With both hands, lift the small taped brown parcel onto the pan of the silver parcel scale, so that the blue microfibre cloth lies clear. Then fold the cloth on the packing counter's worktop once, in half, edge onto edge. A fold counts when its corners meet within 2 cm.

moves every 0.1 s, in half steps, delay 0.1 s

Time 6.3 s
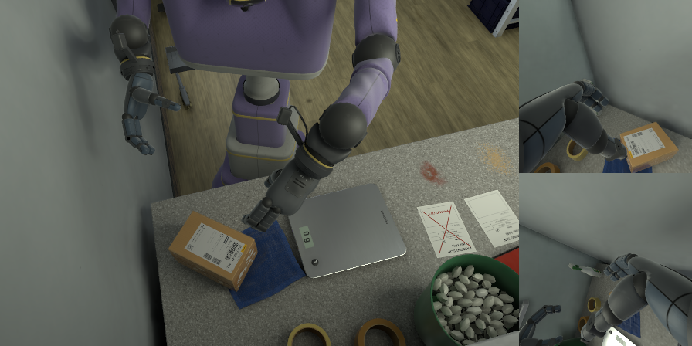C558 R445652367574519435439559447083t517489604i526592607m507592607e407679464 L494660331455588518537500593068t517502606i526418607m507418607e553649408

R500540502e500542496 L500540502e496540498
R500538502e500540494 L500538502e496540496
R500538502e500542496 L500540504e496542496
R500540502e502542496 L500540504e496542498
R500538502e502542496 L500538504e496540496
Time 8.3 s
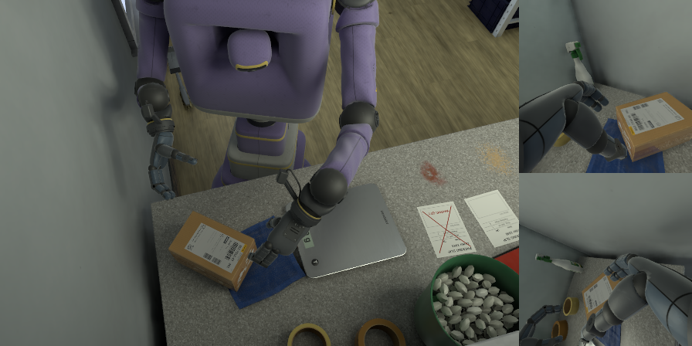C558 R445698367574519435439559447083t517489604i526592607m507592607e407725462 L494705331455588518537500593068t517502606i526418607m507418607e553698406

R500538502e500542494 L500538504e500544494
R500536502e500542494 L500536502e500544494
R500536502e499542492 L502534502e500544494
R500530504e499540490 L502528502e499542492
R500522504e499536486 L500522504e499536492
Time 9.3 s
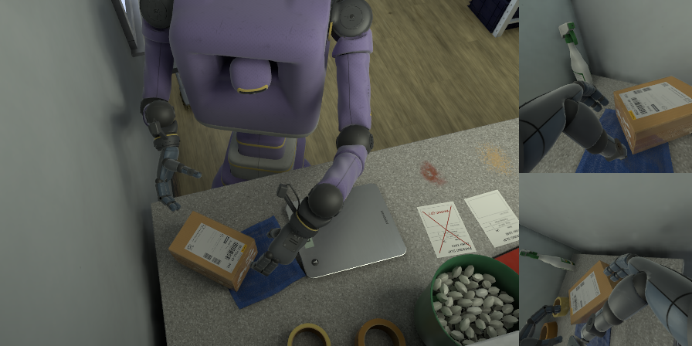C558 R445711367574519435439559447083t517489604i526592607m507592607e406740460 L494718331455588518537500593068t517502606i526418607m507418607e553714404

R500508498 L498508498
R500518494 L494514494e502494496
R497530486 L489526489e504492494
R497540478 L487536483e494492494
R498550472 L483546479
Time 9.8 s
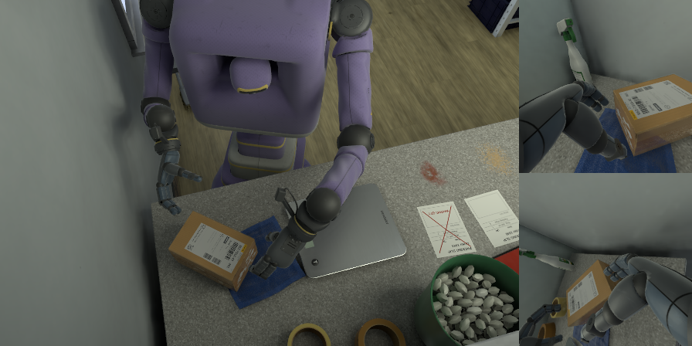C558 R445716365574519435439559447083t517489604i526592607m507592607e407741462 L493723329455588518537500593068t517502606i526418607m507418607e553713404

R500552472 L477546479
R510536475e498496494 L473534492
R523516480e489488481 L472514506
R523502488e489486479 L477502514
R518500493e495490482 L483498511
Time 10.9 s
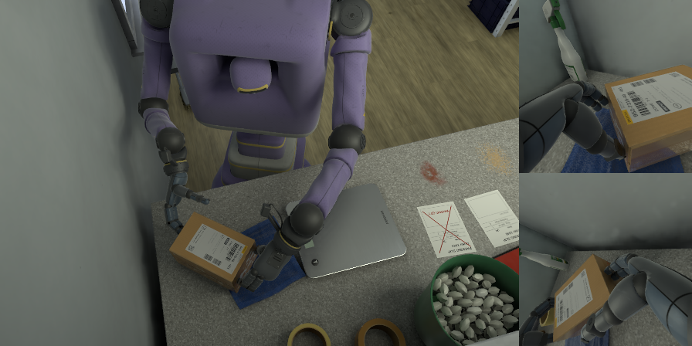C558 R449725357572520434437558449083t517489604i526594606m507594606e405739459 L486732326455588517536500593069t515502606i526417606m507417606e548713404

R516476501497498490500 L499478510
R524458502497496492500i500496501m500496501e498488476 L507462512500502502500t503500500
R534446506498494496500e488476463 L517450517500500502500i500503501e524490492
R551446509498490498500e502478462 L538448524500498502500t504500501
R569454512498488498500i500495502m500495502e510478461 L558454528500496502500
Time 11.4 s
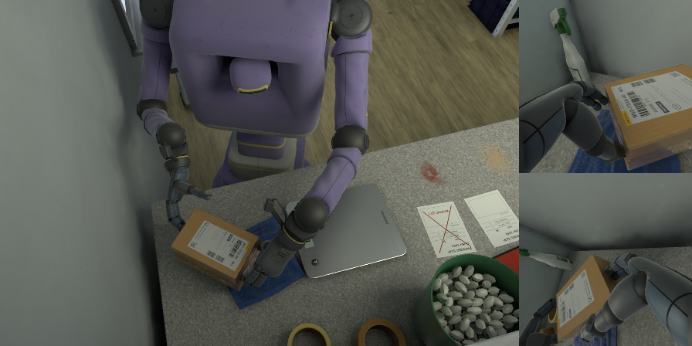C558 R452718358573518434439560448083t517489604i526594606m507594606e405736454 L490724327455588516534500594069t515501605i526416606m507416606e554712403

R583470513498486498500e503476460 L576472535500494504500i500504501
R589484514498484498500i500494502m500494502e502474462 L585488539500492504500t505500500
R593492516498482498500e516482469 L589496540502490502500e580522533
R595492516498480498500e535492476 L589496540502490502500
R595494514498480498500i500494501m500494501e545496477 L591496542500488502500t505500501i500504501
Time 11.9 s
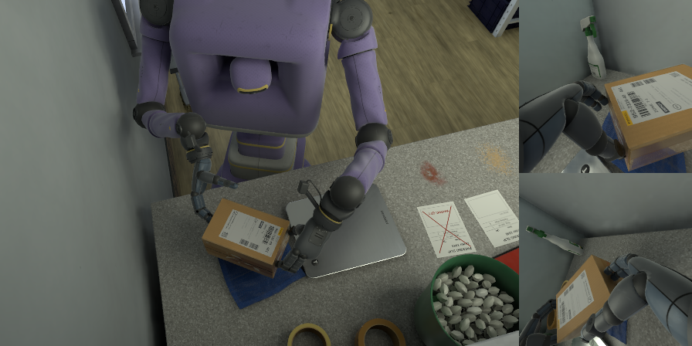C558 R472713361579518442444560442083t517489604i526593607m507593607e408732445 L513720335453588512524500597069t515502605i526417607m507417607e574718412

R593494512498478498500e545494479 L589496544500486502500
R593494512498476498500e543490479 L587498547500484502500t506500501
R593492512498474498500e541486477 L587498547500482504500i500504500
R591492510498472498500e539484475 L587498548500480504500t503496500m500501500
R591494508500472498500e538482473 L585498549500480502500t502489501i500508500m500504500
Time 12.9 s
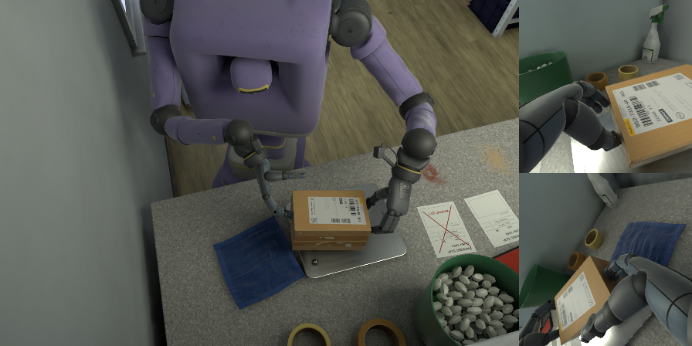C558 R516713364595521478470558425083t517489604i526591606m507591606e424718429 L563721356450586491483501599049t517487606i526422607m507422607e605722446

R569514508500478496500e518450467 L552520537500486502500t500509500i500499500m500498500
R547522509e513466479 L530528524t501508499
R527524508498492496500e505480488 L509528513t501507499m500499500
R515522509e502490494 L498524506i500501500
R510514507e502492496 L494518504t502503500i500501500
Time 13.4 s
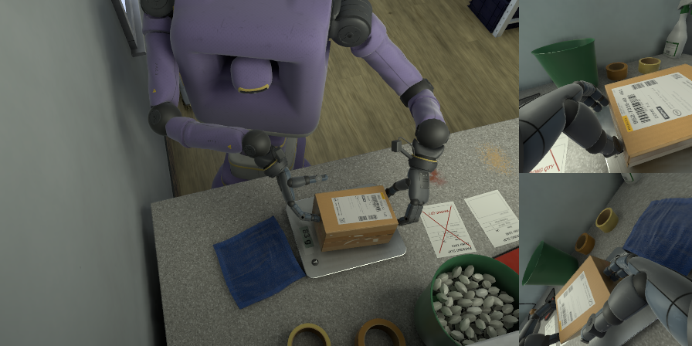C558 R527720365597520489479558422083t517489604i526591607m507591607e425710424 L575727362450586486474501597063t515497606i526419606m507419606e606725457

R510504507500496498500i500497501 L492508505t502502500
Rm500497501 L492504505500502500500t502502500
Li500501500
Ri500498501m500498501
R507496510 Lt502491500i500510500m500509500
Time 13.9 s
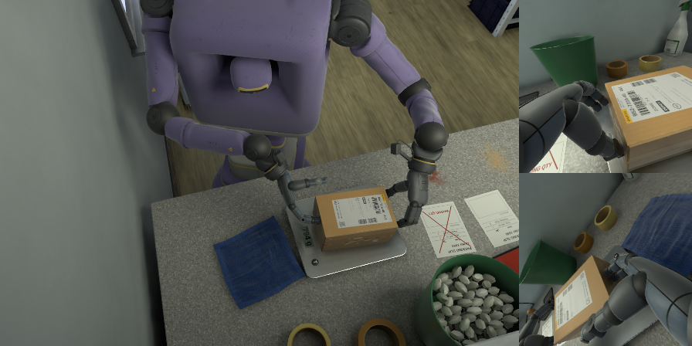C558 R527721365597521489478558421083t517489604i526591607m507591607e425710424 L575729362450586486474501597066t514499606i526418606m507418606e605726457

R497496508i500499501m500499501e490492495 L504500506t503479499i500518499m500513500
R484496505e478490493 L516498507t504467495i500527496m500518499
R476492504 L516488507t504464491i500528493m500516498
R476484504i500501499m500501499 L508474505t503469489i500526492m500515497
R482476505i500502499m500502499 L504468504t499513503i500497502m500497502
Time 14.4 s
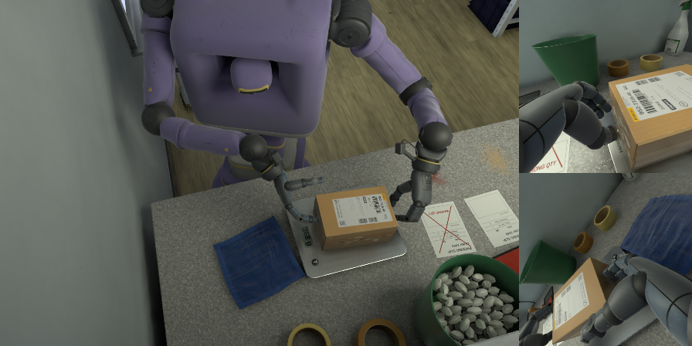C558 R524721365598520490480558421083t517489604i526590608m507590608e420708423 L578728362450586486475501597006t519464600i526443604m507443604e607725458

R490482505500500500500 L502478502t498523507
R496492504 L500490502
hold
hold
R498488506 L498488502
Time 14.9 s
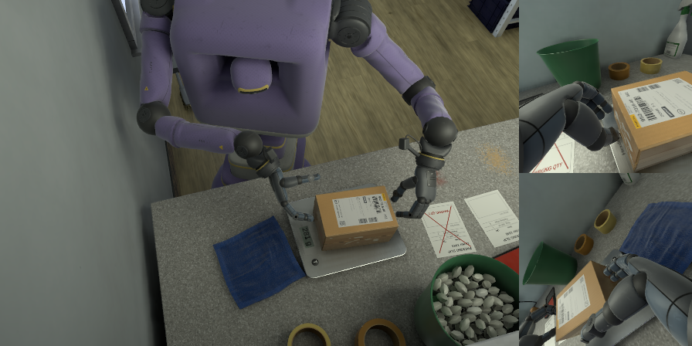C558 R522718365598520490480558421083t517489604i526592607m507592607e419708423 L578725362450586486475501597029t517482606i526437606m507437606e608724457

R497478510500502502500 L500474502
R497460516498502504500 L502456502
R498446524498502506500 L496444500
R496428532498504506500e499464484 L469448486504498494500
R496416536499504508500e501454480 L440460468505496488500
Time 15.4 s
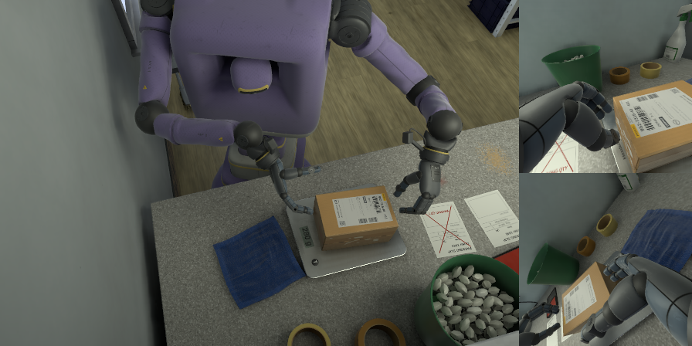C558 R522709369597523488477557421083t517489604i526592607m507592607e418703421 L578716362450586486475501597031t517483606i526437606m507437606e610718451

R494406538497506510500e505446478 L419476453507494484500
R495402542497506510500e511442479 L408490448509494483500
R495398542499506510500e515436481 L404496448509494481500
R497400542499504510500e513416479 L403496450507494482500
R497402542497504508500e507398482 L402496448507494482500
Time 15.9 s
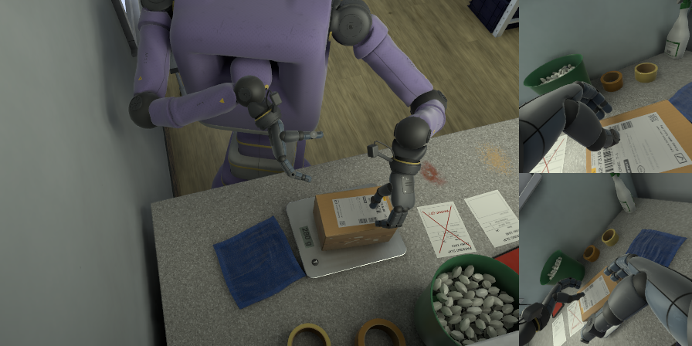C558 R521684379593531483468553422083t517489604i526592607m507592607e421686415 L556713349465593491469497595031t517483606i526437606m507437606e600712424

R495400542497506510500e503378490 L402494446507494482500
R495402542499506510500e500370500 L402494448507494482500
R497410540499504508500e501376510 L403494450507494482500
R496426532498504506500e501402516 L405496450509494481500e439484462
R496436526498502506500e501420518 L404496448507494484500e390460445
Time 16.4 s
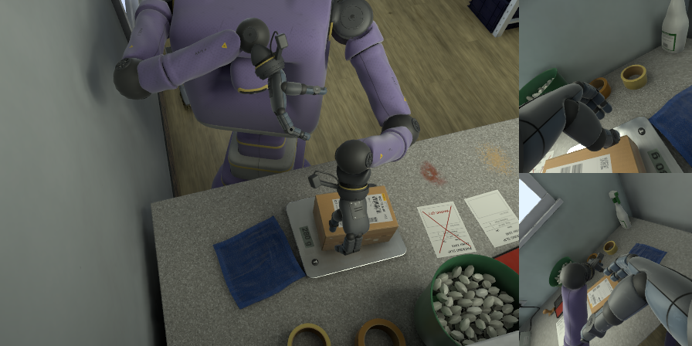C558 R520660389589539478460549422083t517489604i526592607m507592607e421654416 L531712334481598497463496593031t517483606i526437606m507437606e574705403

R497456520498502504500e499442516 L406502446509494481500
R497470514e499462512 L407508452509496483500
R497486508500500502500 L419530457505496486500
L431548462503496490500
L448564471
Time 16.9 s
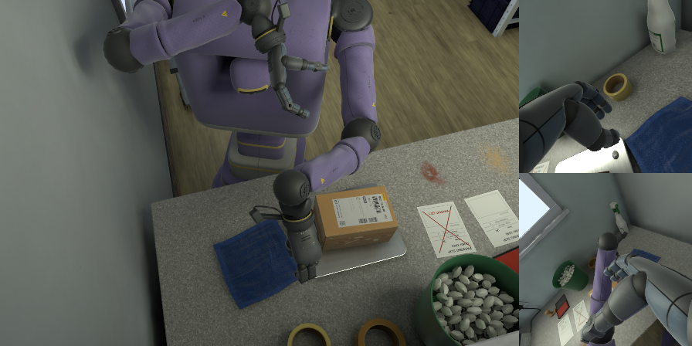C558 R520652392588542476457547423083t517489604i526592607m507592607e421644419 L508717320496600504457495590031t517483606i526437606m507437606e545695395

L465574480500498498500
L473582488
L477576491
L484564495
L488548497
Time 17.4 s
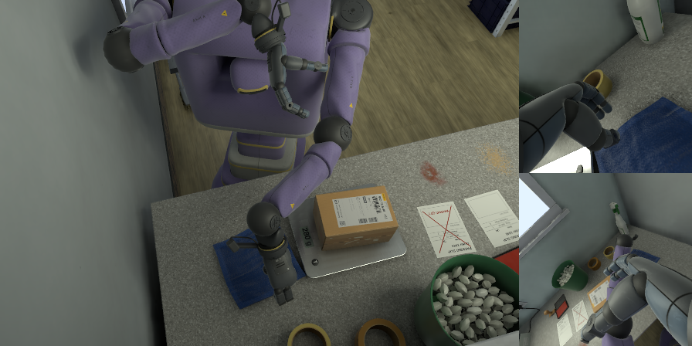C558 R520652392588542476457547423083t517489604i526592607m507592607e421644418 L499737315498600505456495590031t517483606i526437606m507437606e533696398

L494534500
L498522502
L500512504
hold
L502496504
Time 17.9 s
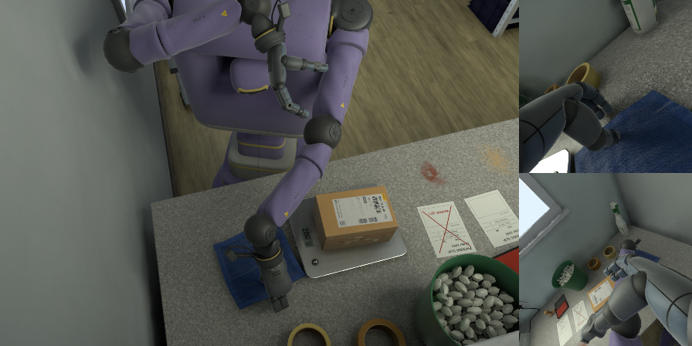C558 R520652392588542477457547423083t517489604i526592607m507592607e421644418 L498745314498600505456495590031t517483606i526437606m507437606e530696399

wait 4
L500494506
hold
hold
hold
L502502504502500502500
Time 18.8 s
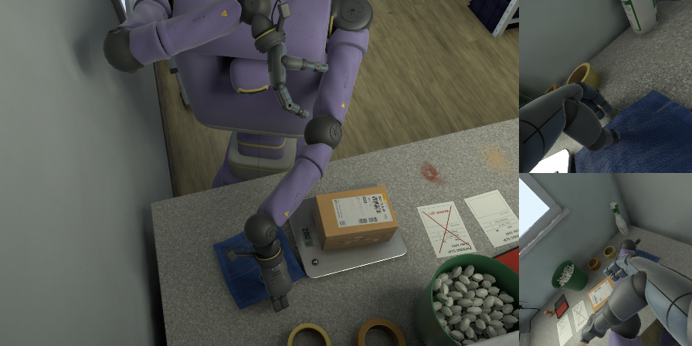C558 R520652392588542477457547423083t517489604i526592607m507592607e421644418 L498745314498600505456495590031t517483606i526437606m507437606e530696399

L504508504506500504500
L504510504506500504500
L502506506
L503506508502500500500
hold
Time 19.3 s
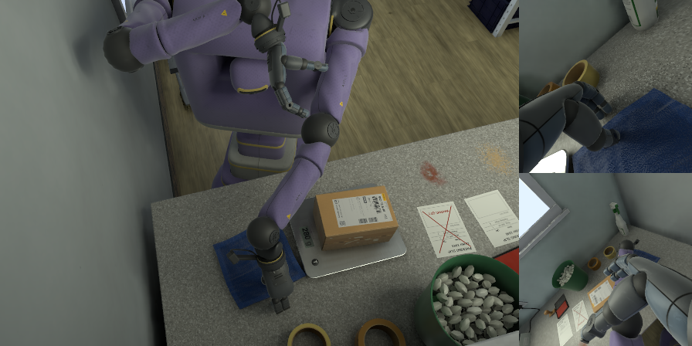C558 R520652392588542476457547423083t517489604i526592607m507592607e421644418 L499746314496600508456491590030t517483606i526437606m507437606e528694399

Li500499501m500499501
Li500498501m500498501
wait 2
Lt500494500i500504500m500504500
L503504508
Li500505500m500505500
Lt500495500i500504500m500504500
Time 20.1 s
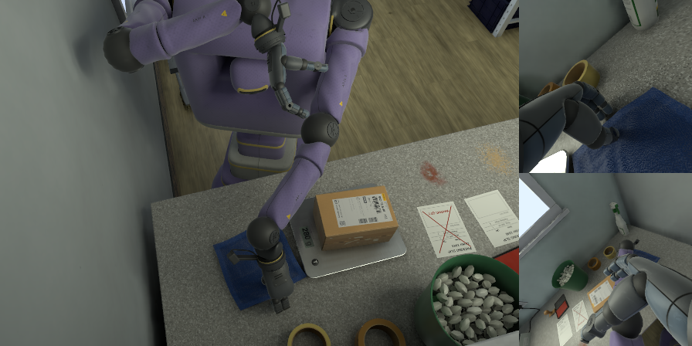C558 R520652392588542477457547423083t517489604i526592607m507592607e421645418 L499746314496600508456491590022t517478606i526441606m507441606e528694398

Li500504500m500504500
Lt500496500i500504500m500504500
Lt500495500i500504501m500504501
Lt500495500i500504501m500504501
L501504508t500495499i500504500m500504500
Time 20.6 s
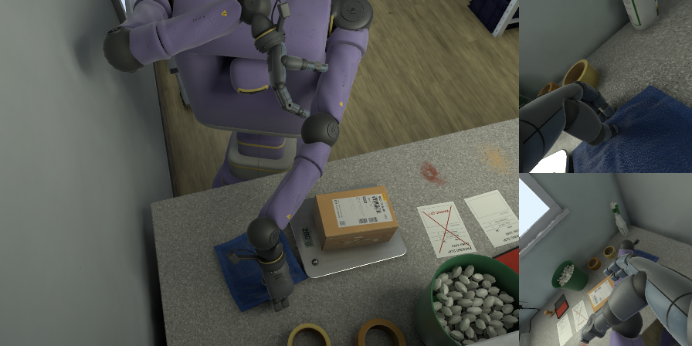C558 R520652392588542476457547423083t517489604i526592607m507592607e421644418 L499746314496600508456491590011t517473606i526447607m507447607e528694398

Lt500495500i500505500m500505500
Lt500495500i500505500m500505500
Li500505500m500505500
Lt500494500i500505500m500505500
Lt500493500i500505500m500505500
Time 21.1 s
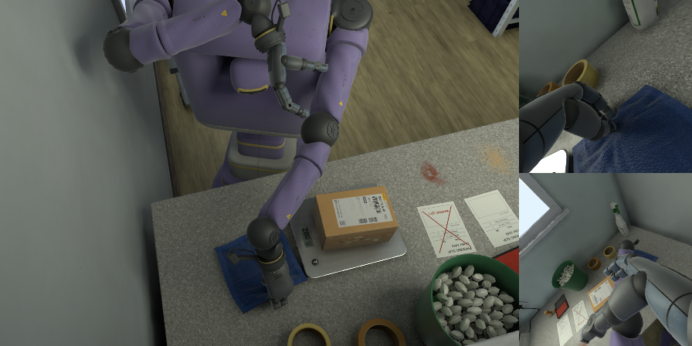C558 R520652392588542477457547423083t517489604i526592607m507592607e421644418 L499746314496600508456491590001t517469606i526453607m507453607e528694399

Lt500498499i500506499m500506499
R500498502 Li500507499m500507499
Lt501488496i500507496m500505497
L501504508t501480493i500510494m500506496
Lt502474490i500513492m500507495
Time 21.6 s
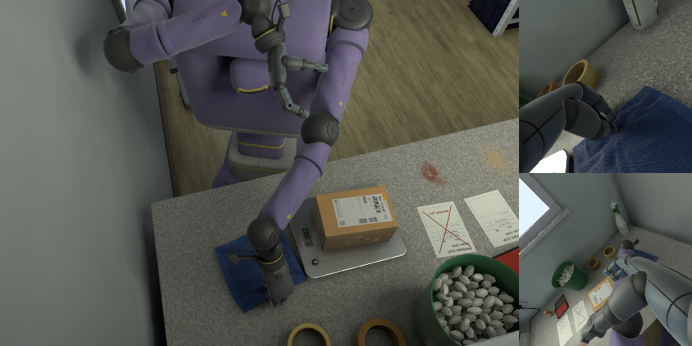C558 R520652392588542477457547423083t517489604i526592607m507592607e421645418 L499746314496600508456491590000t517469607i526455607m507455607e528694398

Lm500508496
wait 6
L501490508
L499484514
L493472520498500498500e530514498
L490460529496500498500e534516496
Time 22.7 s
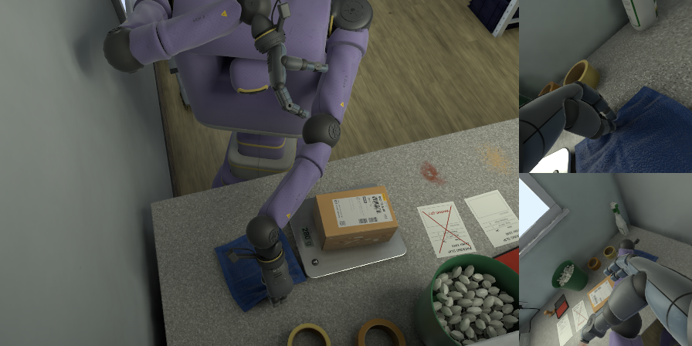C558 R520652392588542477457547423083t517489604i526592607m507592607e421645418 L498744315496600509456490589000t517468607i526455607m507455607e532696398

L484460537494500496500e530518502
L481468543492500497500
L479476547488500495500
L479484549486500493500
L475490552486500493500
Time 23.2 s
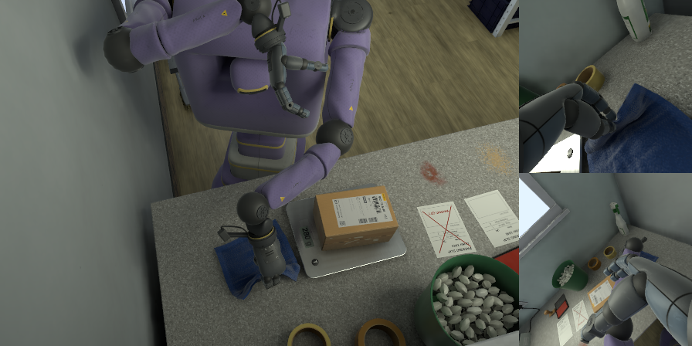C558 R520652392588542477457547423083t517489604i526592607m507592607e421644418 L494736325500600500456500590000t517468607i526455607m507455607e539704399

L477492552483500491500
L475498554481500491500
L475504552481500491500
L475508550483500491500
L477512550483500491500
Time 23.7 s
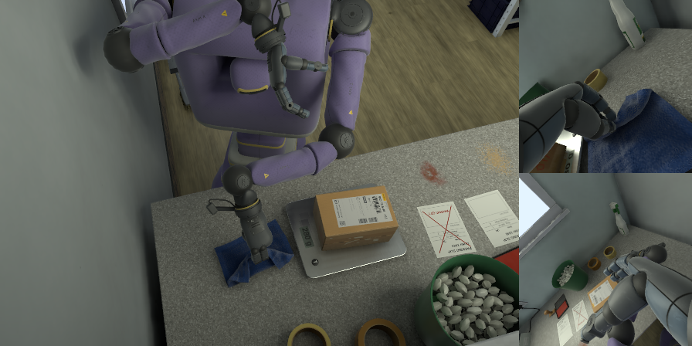C558 R520652392588542477457547423083t517489604i526592607m507592607e421645418 L487736338508598484457518588000t517468606i526454607m507454607e540711403

L479516547483500491500
L481516545483500491500
L484512535488500495500
L488508525492500497500
L495504512
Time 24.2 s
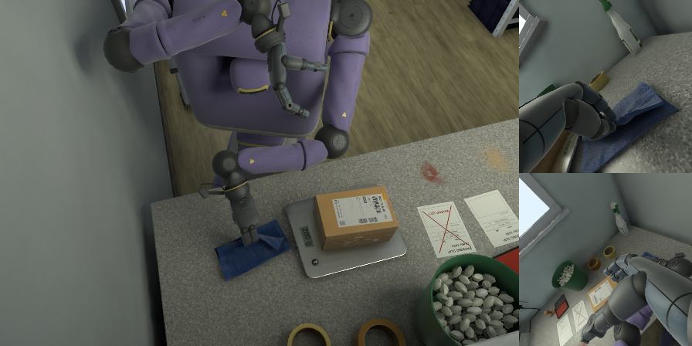C558 R520652392588542477457547423083t517489604i526592607m507592607e421645418 L482740348514594470458533585000t517468606i526454607m507454607e538716407

hold
L500498502
L500498502
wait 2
L500498500
hold
L500498500498500500500
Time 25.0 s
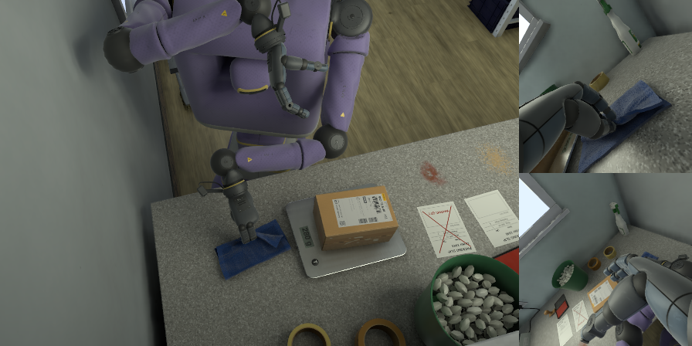C558 R520652392588542477457547423083t517489604i526592607m507592607e421645418 L482741349515594470459534585000t517468606i526454607m507454607e537716407

hold
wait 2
Lt502480492i500512493m500507496
Lt501493497i500501497m500498498
Lt500508499i500489499m500488499
Lt500514499i500486499m500487499
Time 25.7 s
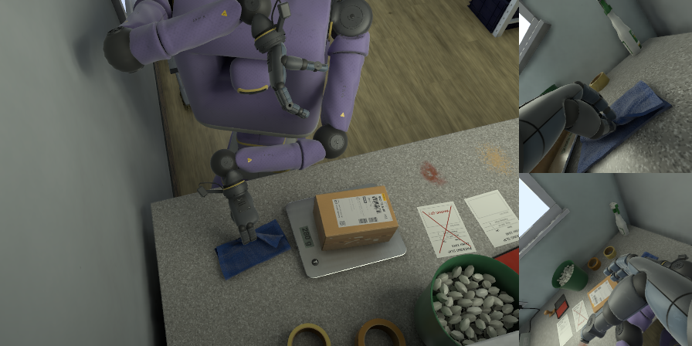C558 R520652392588542477457547423083t517489604i526592607m507592607e421645418 L482741349515594469459534584000t517467606i526452607m507452607e537716407

Lt500516500i500486500m500486500
Lt500509500i500493500m500493500
hold
hold
hold
hold
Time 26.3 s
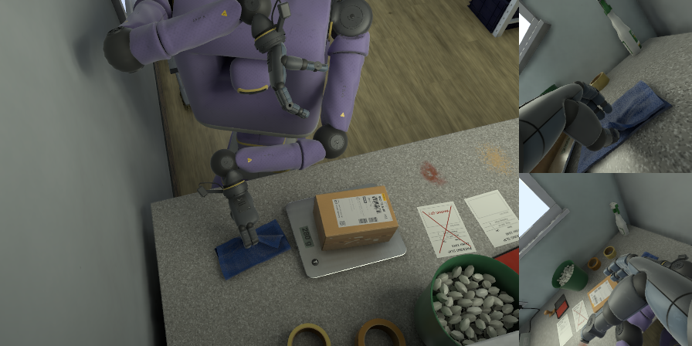C558 R520652392588542477457547423083t517489604i526592607m507592607e421645418 L482741349515594469459534584028t517481605i526438606m507438606e537716407

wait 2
L498490506
L497482510e500490494
L495472514502502500500
L495464518502504500500
L495460516506510502500
L499462510510514503500
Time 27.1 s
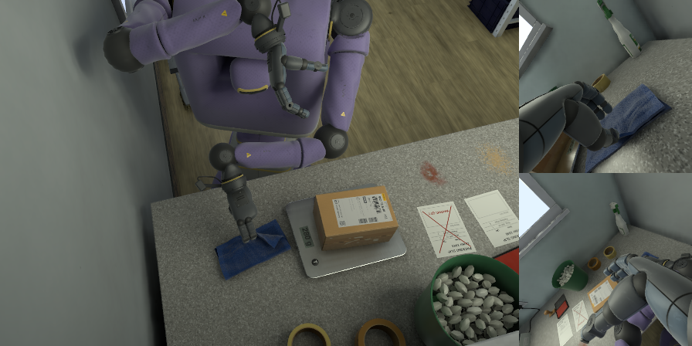C558 R520652392588542477457547423083t517489604i526592607m507592607e421645418 L481735352514594470461533586028t517481605i526438606m507438606e538714406

L502470506510514505500
L504478504508512503500
L504484502506508502500
L502490502504506502500
hold
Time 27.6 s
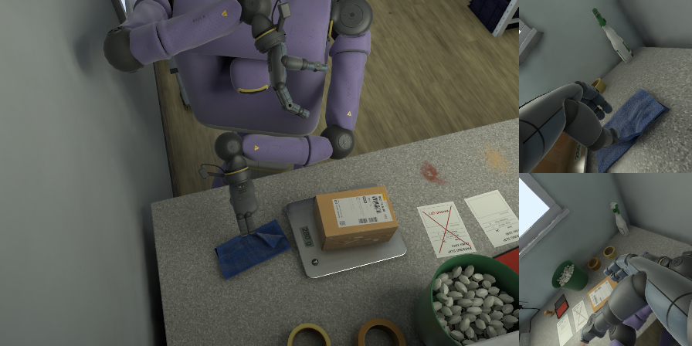C558 R520652392588542477457547423083t517489604i526592607m507592607e421645418 L481730353508597476469525592028t517481605i526438606m507438606e542713404

L500496502
hold
hold
L502498502502504500500t500512500i500488500m500488500
L506498500506508500500t500516500i500484500m500484500
L510500497510510499500
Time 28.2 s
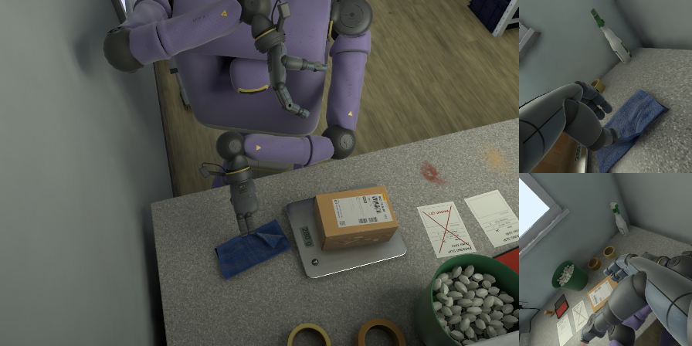C558 R520652392588542477457547423083t517489604i526592607m507592607e421644418 L481729353507597478472523593039t517486606i526432607m507432607e543713404

L512502497514516501500t500508500
L516502495518522501500
L518504493520526499500
L520504493522528499500e534488492
L520504493524528500500
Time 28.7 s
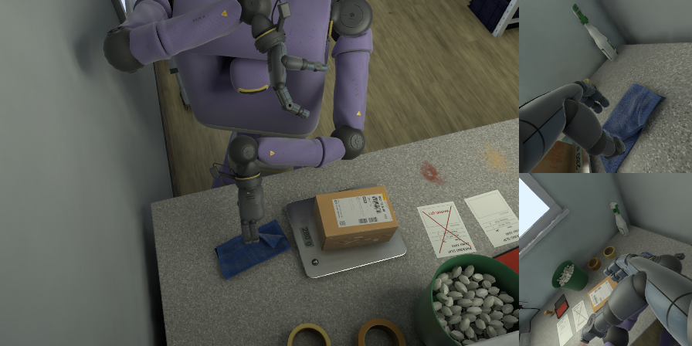C558 R520652392588542477457547423083t517489604i526592607m507592607e421645418 L485731351505600492490508599060t517498606i526423606m507423606e550711403

L522504493524528500500
L520504493524530500500
L520504493524530500500
L520506493524530500500
L520510493522528499500
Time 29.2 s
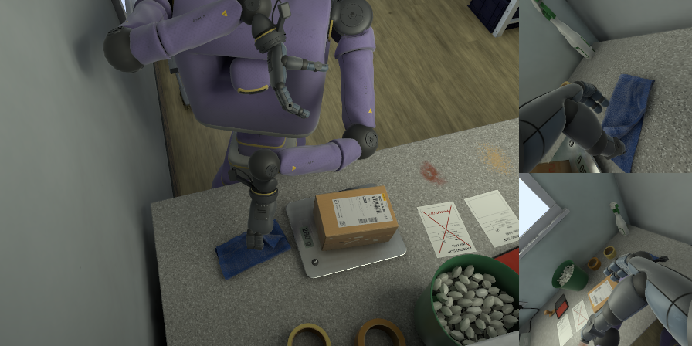C558 R520652392588542477457547423083t517489604i526592607m507592607e421645418 L491733349506599513517486597060t517498606i526422606m507422606e556709401

L518512493520526499500
L514516497516522499500
L512520499512518499500
L508522501508512497500
L506520502504508498500
